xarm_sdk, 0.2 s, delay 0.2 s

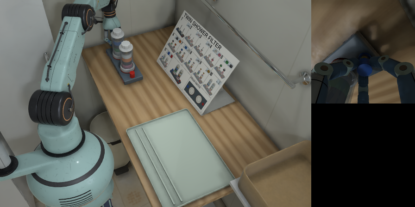R 531 -333 915, -19 -1 -98, 44 -90 -7, 21, tips 0 -16 146, 17 10 146, -16 9 146. Base. Camera -811 -107 1950, 63 -22 -75, -32 -95 1
arm.set_servo_cartesian([530.5, -333.3, 915.0, -175.6, 9.9, 26.8])
arm.set_gripper_position(124)
arm.move_thumb(0.0, -16.4, 146.3)
arm.move_index(17.5, 10.2, 146.4)
arm.move_middle(-15.8, 9.5, 146.4)
base.move(0.0, 0.0, 0.0)

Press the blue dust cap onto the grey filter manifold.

arm.set_servo_cartesian([530.6, -333.3, 914.3, -175.6, 9.9, 26.8])
arm.set_gripper_position(152)
arm.move_thumb(0.0, -19.4, 146.3)
arm.move_index(19.1, 10.9, 146.3)
arm.move_middle(-17.4, 10.5, 146.1)
base.move(0.2, 0.0, 0.0)
